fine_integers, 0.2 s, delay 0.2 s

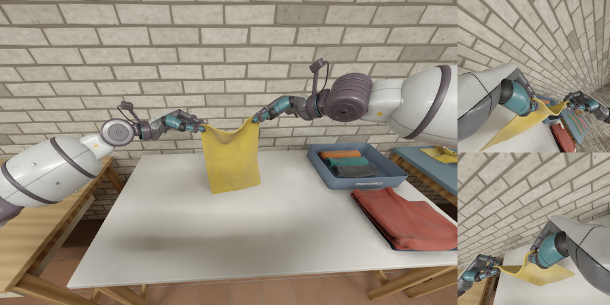R 682 -97 1254, 8 86 -51, 96 -19 -19, 0, tips 22 47 153, 25 69 154, 9 55 81. L 687 96 1219, -9 -97 -23, -100 10 0, 0, tips 21 -46 153, 25 -68 155, 9 -56 80. Base. Head 0 38. Camera 174 0 1503, 79 0 -62, 0 -100 0
68229,-9744,125412,-17930,-13160,-8395,0,2197,4725,15276,2459,6944,15394,865,5512,8099,68707,9633,121871,12990,-14305,10246,0,2136,-4649,15283,2470,-6833,15490,856,-5558,8047,0,0,0,-9,6627

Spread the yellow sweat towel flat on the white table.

68572,-9892,123527,-16475,-13900,-9549,0,2236,5151,15148,2510,6617,15295,863,5515,8092,68719,10083,121933,14426,-14415,10318,0,2178,-5134,15115,2488,-6280,15365,852,-5565,8045,3,-2,1,-9,6632
